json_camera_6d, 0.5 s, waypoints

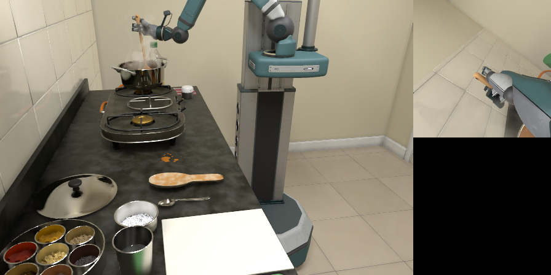R -350 -491 1439, -90 4 -44, -44 -29 85, 0, tips 55 100 78, 23 47 56, 5 45 53. Base. Camera 1343, 0 -91 -41
{"arm": {"position": [-0.350, -0.491, 1.439], "rotation": [0.090, -0.957, -0.275, -0.435, -0.286, 0.854], "gripper": 0.000, "thumb": [0.055, 0.100, 0.078], "index": [0.023, 0.047, 0.056], "middle": [0.005, 0.045, 0.053]}, "base": [0.000, 0.000, 0.000]}

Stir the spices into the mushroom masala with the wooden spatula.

{"arm": {"position": [-0.405, -0.453, 1.353], "rotation": [0.062, -0.963, -0.264, -0.560, -0.253, 0.789], "gripper": 0.000, "thumb": [0.055, 0.100, 0.078], "index": [0.023, 0.049, 0.055], "middle": [0.005, 0.048, 0.052]}, "base": [0.000, 0.000, 0.000]}
